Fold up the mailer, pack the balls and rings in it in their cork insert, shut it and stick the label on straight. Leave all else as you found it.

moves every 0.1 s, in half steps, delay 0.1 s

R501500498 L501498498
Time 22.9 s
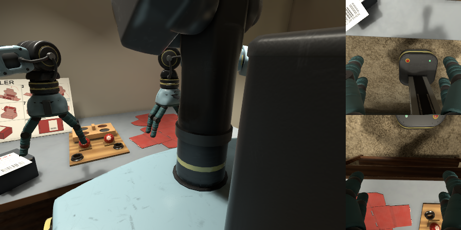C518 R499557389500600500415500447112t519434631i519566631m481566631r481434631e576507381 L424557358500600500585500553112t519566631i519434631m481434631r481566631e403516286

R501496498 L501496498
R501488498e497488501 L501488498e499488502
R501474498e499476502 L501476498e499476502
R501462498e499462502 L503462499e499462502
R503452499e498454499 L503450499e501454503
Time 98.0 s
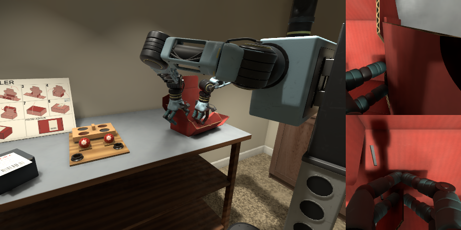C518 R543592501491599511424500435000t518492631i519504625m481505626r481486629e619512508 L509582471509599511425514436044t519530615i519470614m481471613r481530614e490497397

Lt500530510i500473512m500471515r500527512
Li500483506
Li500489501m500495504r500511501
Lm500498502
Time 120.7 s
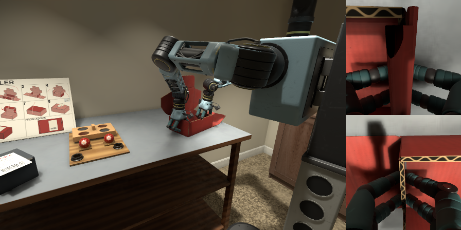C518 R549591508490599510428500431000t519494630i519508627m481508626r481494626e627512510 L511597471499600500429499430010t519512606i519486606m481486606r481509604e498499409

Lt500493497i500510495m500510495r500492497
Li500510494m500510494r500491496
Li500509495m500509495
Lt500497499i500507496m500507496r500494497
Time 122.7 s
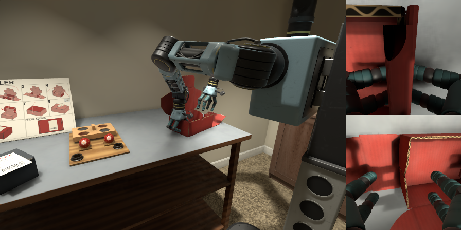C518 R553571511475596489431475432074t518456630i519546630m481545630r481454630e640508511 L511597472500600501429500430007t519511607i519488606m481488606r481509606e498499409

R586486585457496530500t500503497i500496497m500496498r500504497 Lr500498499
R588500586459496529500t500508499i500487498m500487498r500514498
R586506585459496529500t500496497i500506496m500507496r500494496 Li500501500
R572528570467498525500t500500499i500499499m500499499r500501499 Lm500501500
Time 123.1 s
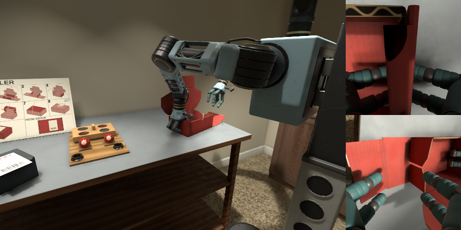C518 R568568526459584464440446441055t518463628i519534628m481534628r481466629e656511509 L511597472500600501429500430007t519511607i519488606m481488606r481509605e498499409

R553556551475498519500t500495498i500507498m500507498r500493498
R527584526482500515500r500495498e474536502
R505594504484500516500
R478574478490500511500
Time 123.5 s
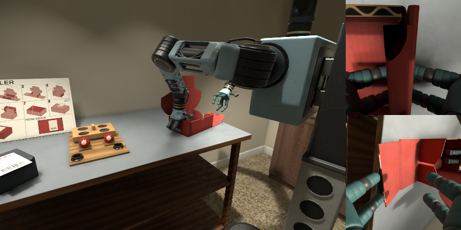C518 R577578534449571451449429451064t518459626i519539627m481539627r481460626e656517508 L511597472500600501429500430007t519511607i519488606m481488606r481509605e498499409

R456544456
R446520447
R449508450500500500500
R461506460
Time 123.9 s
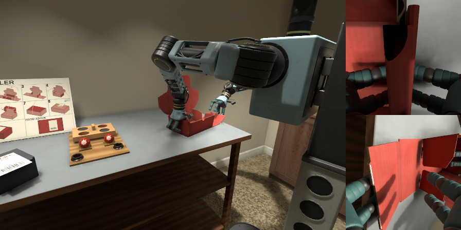C518 R570586527447567448452426453066t518459626i519541626m481541626r481459626e652521508 L511597472500600501429500430007t519511607i519488606m481488606r481509605e498499409

R468504469
R475502475
R480500479
R486498485t500501500
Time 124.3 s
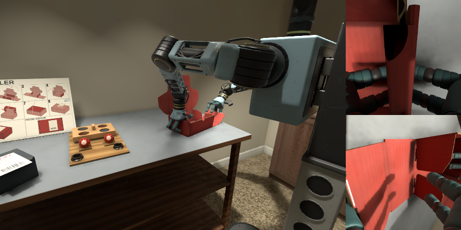C518 R564587522447567448452426454067t518458626i519541626m481541626r481458626e651522508 L511597472500600500429500430007t519511607i519488606m481488606r481509605e498499409

Rr500501500
hold
hold
R496500494
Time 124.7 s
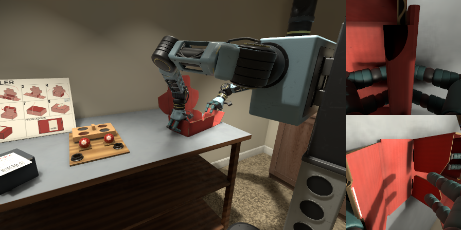C518 R563587521447567448452426454066t518458626i519541626m481541626r481458626e650522508 L511597472500600501429500430007t519511607i519488606m481488606r481509605e498499409

R492498491
R492490491t500502500
R492478493r500502501
R492464493503502499500 Lr500498499
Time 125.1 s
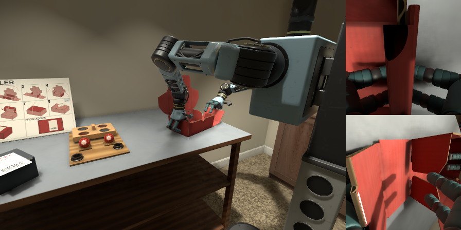C518 R562586520447567448452426454066t518458626i519541626m481541626r481458626e650522508 L511597472500600501429500430007t519511607i519488606m481488606r481509605e498499409

R489456490503500497500
R484448484503500497500t501502500r500502500
R479444480503500497500
R473442472503500497500
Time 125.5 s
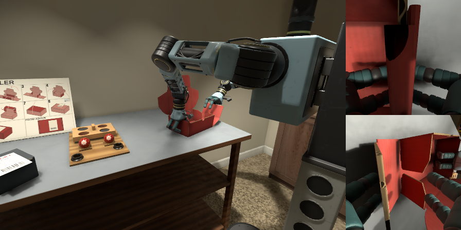C518 R560578518448569449451427452066t519459626i519541626m481541626r481459626e652519509 L511597472500600501429500430007t519511607i519488606m481488606r481509605e498499409

R465444465503500497500
R457446458
R449452452t499501500
R443462443
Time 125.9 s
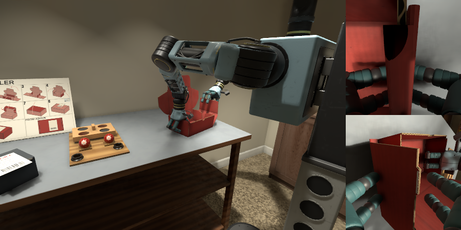C518 R554568512449571451449429451065t519459626i519541626m481541626r481459626e651515509 L511597472500600500428500430007t519511607i519488606m481488606r481509605e498499409

R448472447500500500500
R490476491504500495500r500501499
R543476542507500492500
R582478577512500489500
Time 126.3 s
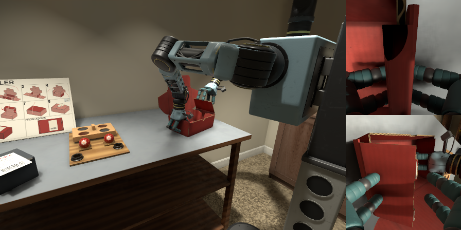C518 R548563506451572452448431450065t518460626i519541626m481541626r481460626e647513510 L511597472500600501428500430007t519511607i519488606m481488606r481509605e498499409

R593482589513500485500r500499500e540476494
R595492590516500482500t500499500e533478494
R586498583517500480500e525478495
R561502558
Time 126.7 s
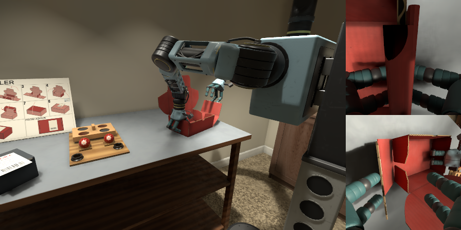C518 R564560522457580459442440445065t518460626i519541626m481541626r481459625e655509509 L511597472500600500428500430007t519511607i519488606m481488606r481509605e498499409

R531502529507500492500
R508502507503498497500
hold
hold
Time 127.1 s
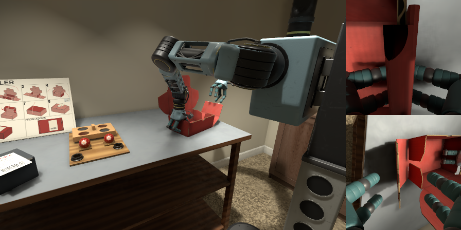C518 R570561528461584462440445442066t518459626i519541626m481541626r481459626e657507509 L511597472500600500429500430007t519511607i519488606m481488606r481509605e498499409

R525508527503500497500
R550520552504500495500
R560546562
R550572548500500500500 Lt500500499
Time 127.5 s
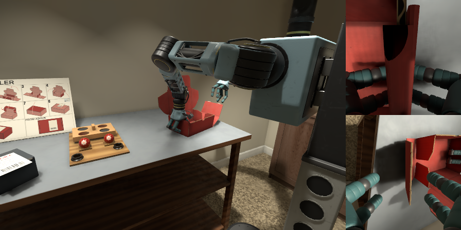C518 R576563534462585463439447441066t518459626i519541626m481541626r481459626e657508509 L511597472500600500428500430007t519511607i519488606m481488606r481509605e498499409

R522588522494500506500
R497588495490500511500
R470574469486500517500 Lt500499499r500497498
R452554453484502518500 Li500502499m500502499r500496498
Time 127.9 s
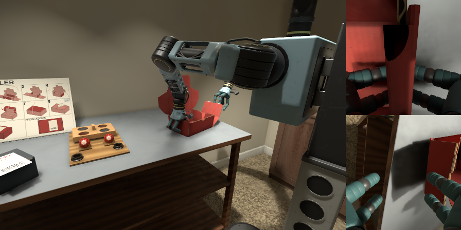C518 R579578537459581459442442443066t518459626i519541626m481541626r481459626e656513509 L511597472500600501429500430007t519511606i519488606m481488606r481509605e498499409

R443520443484502516500 Lm500503499
R438488440487500515500 Li500503499
R433468434486500517500 Lt500499500r500496498
R429464428484500518500 Li500502499
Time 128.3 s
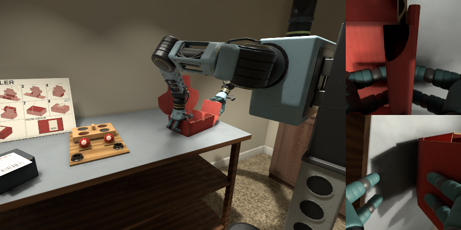C518 R569581527451573452448431449066t518459626i519541626m481541626r481459626e654518509 L511597472500600501429500430007t519511606i519488606m481488606r481509605e498499409

R421474421484500516500 Lm500502499
R415486418488500511500
R415502418497500501500i500501499m500501499e460502506 Li500501500m500501499r500497498
R426512425506500496500
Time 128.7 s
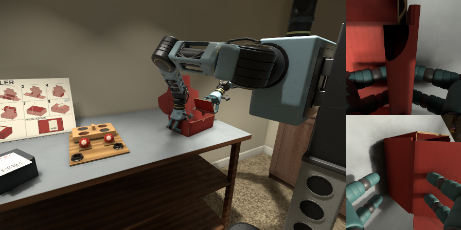C518 R554576513445564446454423456066t518459626i519540626m481540626r481459626e651519509 L511597472500600500429500430006t519510607i519488606m481488606r481509605e498499409

R451512450i500501500
R476508475
Rm500501500
Lt500500501
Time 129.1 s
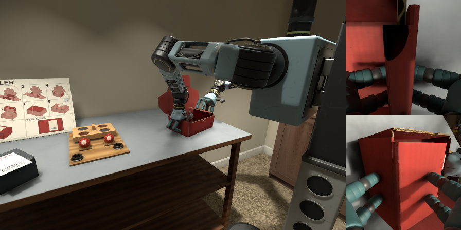C518 R546578505446566448452425454067t518459626i519542626m481541625r481459626e645519510 L511597472500600500429500430006t519510606i519488606m481488606r481509605e498499409

Rm500501501
R497502497501500496500t500504500i500494500m500494500r500506500
R496508494511500487500t500506499i500491499m500490499r500509499 Li500501500m500501500r500498499
R492514491522500478500 Lt500500499
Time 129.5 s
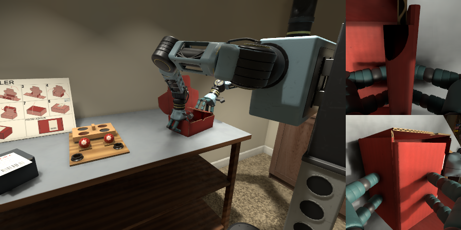C518 R546578505447567448451426453065t518460626i519540626m481540625r481460626e645519510 L511597472500600500429500430007t519511607i519488606m481488606r481509605e498499409

R491518489528500471500m500493499 Li500500499
R491518489531500468500t500503500i500496500m500496500
R490520491532500466500m500498500
R492522491532498466500 Li500502499r500497498
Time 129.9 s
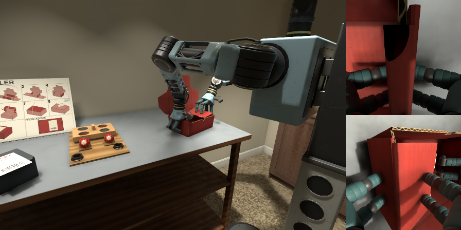C518 R546581504460583461440445442054t518464625i519534625m481534625r481465624e640514511 L511597472500600501429500430008t519511607i519487606m481488606r481510605e498499409

R494522494531500468500 Lt500499499m500502499r500496498
R496522494531500468500 Li500503499
R497522495531500468500
R499526497532500466500
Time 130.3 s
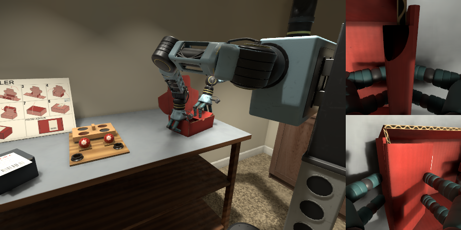C518 R545584504477595479432469434055t518464625i519535625m481535624r481465624e631509511 L511597472500600501429500430007t519511606i519488606m481488606r481509605e498499409

R500534500533500464500 Lt500499500i500502499
R502540501533500464500m500497501
R499536502523500474500t500501499i500496500m500496500r500504499
R500510500t500501499i500497499m500497499 Lr500497498
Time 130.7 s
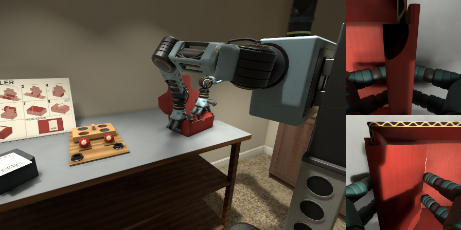C518 R545590504497600496428495430054t518465625i519534625m481534624r481466625e619506509 L511597472500600500429500430007t519510606i519488606m481488606r481509605e498499409

Rt500502499i500496499m500496499r500504499
Ri500496498m500496498r500505498 Li500501499
Rt500503499i500495498m500495498r500507498 Lm500501499
Rt500503499i500494498m500494498r500508498 Lt500500501r500498499
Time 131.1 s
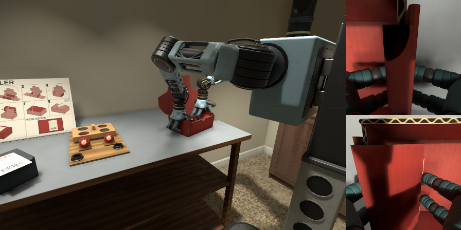C518 R545590504500600500428500430050t518466624i519532624m481532623r481466624e616506508 L511597472500600500429500430007t519510607i519488606m481488606r481509605e498499409

R502500501497500503500t500504498i500494498m500494498r500508497
R506502506491500510500t500504498i500494498m500495498r500509497
R510506509484500516500t500505498i500495498m500495498r500510497 Li500501500
R511514510483500520500t500504498i500495498m500495498r500510497 Lt500500499
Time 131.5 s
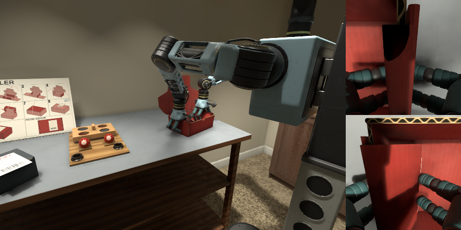C518 R546590505497600496428495431042t518469622i519527622m481527621r481470622e618506508 L511597472500600500429500430007t519511607i519488606m481487606r481509605e498499409

R510522508484500516500t500503498i500494497m500494497r500508496
R507528504491500510500t500503498i500493496m500493496r500507496 Lm500501500
R503526503t500503498i500493496m500493496
R502518501t500503497i500494496m500494496r500505496 Li500502499m500502499r500497499
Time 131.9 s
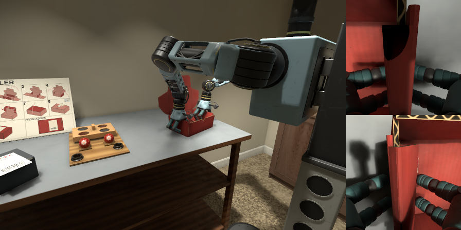C518 R547594506488598488429483432034t518473620i519523619m481523619r481478619e624509510 L511597472500600500429500430007t519511607i519487606m481487606r481509605e498499409

Rt500503496i500494495m500494495r500506495 Lt500499500
Rt500504495i500494494m500493494r500507494
Rt500506493i500491490m500491490r500510490
Rt500510487i500488484m500488485r500514484
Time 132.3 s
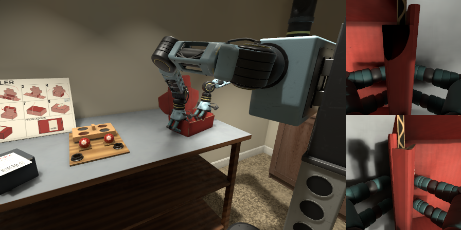C518 R547595506488598488429483432026t518477615i519520615m481520615r481479615e624511510 L511597472500600500429500430007t519510607i519488606m481487606r481509605e498499409

Rt500507490i500491487m500491487r500511487
Rt500501495i500498494m500497494r500505493 Lr500498499
Rt500497501i500504501m500504500r500500498 Li500501499m500501499
R501500498t500496502i500505502m500505502r500499499 L501500498500500500500
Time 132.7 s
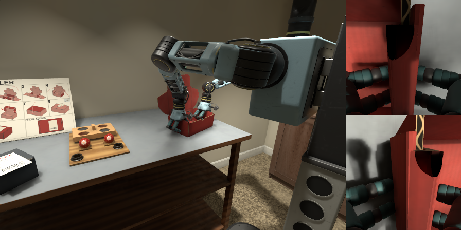C518 R547596506488598488429483432018t519482607i519515606m481515606r481482608e624511510 L511597471500600501429500430007t519510607i519488606m481487606r481509605e498499409

Rm500503501
Rt500505498i500495498m500495498r500506497
hold
hold
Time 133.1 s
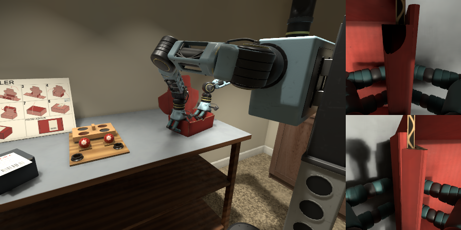C518 R547596506488598488429482432021t519481608i519518608m481518608r481482607e625511510 L511597472500600501429500430007t519510607i519487606m481487606r481509605e498499409

R499496497t500502500i500497499m500497499r500503499 L503506499
R497492497t500500501i500500499m500499500r500501500 L505510497498502499500
Rt500499501i500501500m500501500r500500501
Ri500501500m500501500
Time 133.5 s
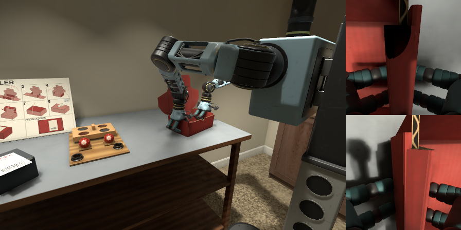C518 R547595506488599488429483432018t519482608i519516608m481516608r481483608e624510510 L511597471500600500428500430007t519510607i519487606m481487606r481509605e498499409

Rt500499500i500501501r500501500
Ri500501501m500501501r500500499
hold
Ri500501500r500501499
